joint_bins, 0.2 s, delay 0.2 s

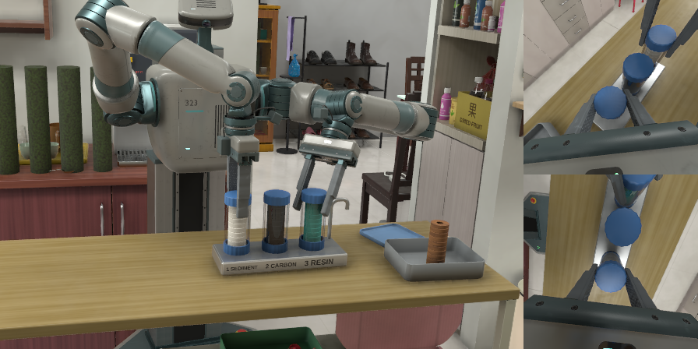R joints 129 16 -131 94 -51 65 148, 616 -89 139, 0 0 -100, 100 -4 0, 58. L joints 87 41 -75 113 -100 70 21, 645 77 133, 36 -45 -82, -78 -62 0, 58. Torso joints 623. Camera 1901 -567 607, -89 37 -28, 37 93 4

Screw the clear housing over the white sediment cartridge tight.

128 128 129 128 127 128 125 144 128 128 128 128 128 128 128 108 128
